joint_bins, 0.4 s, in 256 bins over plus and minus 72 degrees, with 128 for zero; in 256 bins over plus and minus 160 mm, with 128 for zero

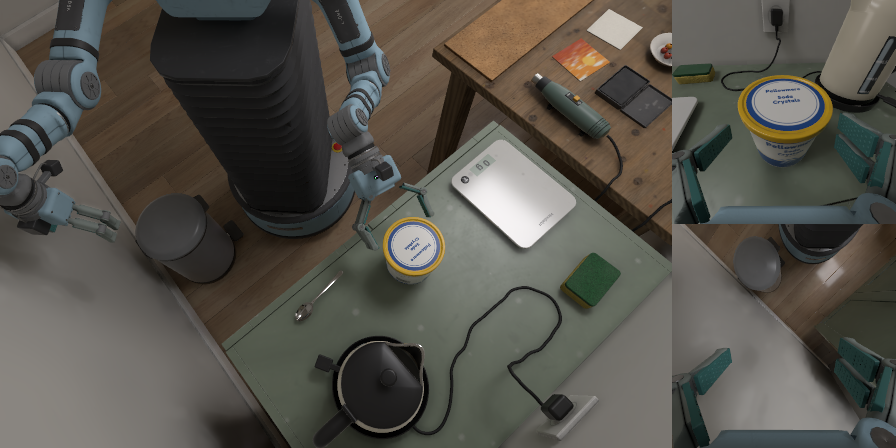R joints 70 0 45 0 -115 0, 552 -212 130, 0 0 -100, 0 100 0, 120. L joints 11 22 111 -14 -72 -138, 505 415 93, 73 50 -46, 58 -81 5, 120. Torso joints 291. Camera 796 378 874, -36 -11 -93, -9 99 -8

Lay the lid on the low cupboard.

128 128 129 128 128 128 255 151 134 114 148 107 123 254 128
